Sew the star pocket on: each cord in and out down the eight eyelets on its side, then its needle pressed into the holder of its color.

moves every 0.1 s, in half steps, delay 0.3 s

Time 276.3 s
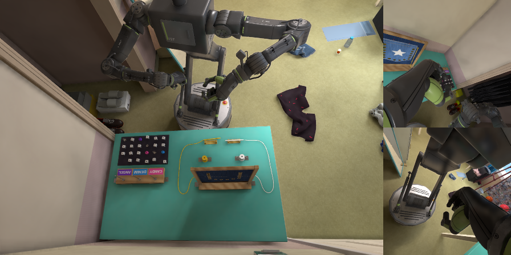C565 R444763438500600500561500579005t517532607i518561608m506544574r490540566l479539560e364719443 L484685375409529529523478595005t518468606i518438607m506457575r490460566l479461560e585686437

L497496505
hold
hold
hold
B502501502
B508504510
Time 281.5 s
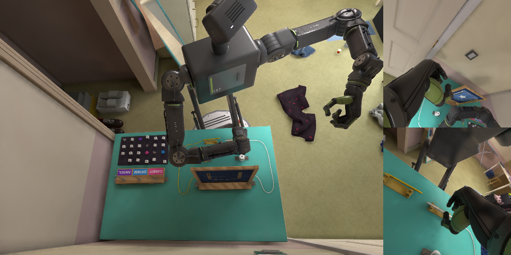C565 R520793362500600500500500600005t517532607i518561608m506544574r490540566l479539560e452733324 L589685333409530470463478590005t518468606i518438607m506457575r490460566l479461560e635686443

R497510500
hold
hold
Rt500505500i501495500
hold
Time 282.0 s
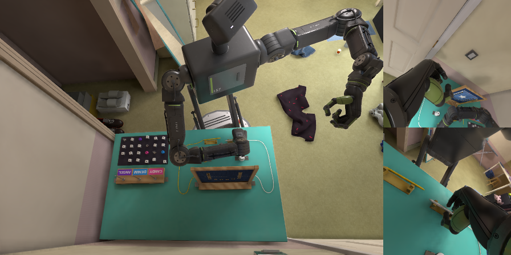C565 R520798362500600501500499600005t517532607i518561608m506544574r490540566l479539560e452735325 L589685333409530470463478590005t518468606i518438607m506457575r490460566l479461560e635686443

Ri501495500
Rt500498500i500495500
Ri500495500
R498498503t500498499i500499499
Rt501504498i501497498m500500499r500500499l500500499
Rt501509496i501494496m500500497r500500497l500500497
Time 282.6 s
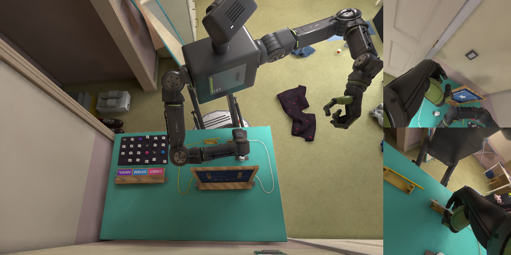C565 R520798362500600501500499600000t517536607i519556608m506544574r490540566l479539560e452735325 L589685333409530470463478590005t518468606i518438607m506457575r490460566l479461560e635686443

Rt500502500i500497500m500500501r500500501l501500500
Rt500502499i500499499m500500501r500500501
Rt501505497i501495497m500500498r500501498l500500499
Rt501509495i502493495r500500497l500500497
Rm500500497r500500497
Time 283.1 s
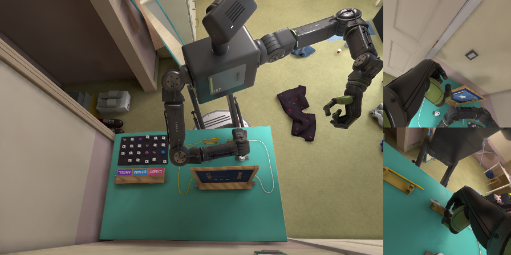C565 R520798362500600501500499600000t518536606i519552607m506543573r490540565l479539558e452735325 L589685333409530470463478590005t518468606i518438607m506457575r490460566l479461560e635686443

Rt500507497i500494497m500500497r500500497l501501498
Rt500504499i497497499m500500497l501501498
Rt500503500i497498499m500500497r500501498l500501498
Rm500500499
hold
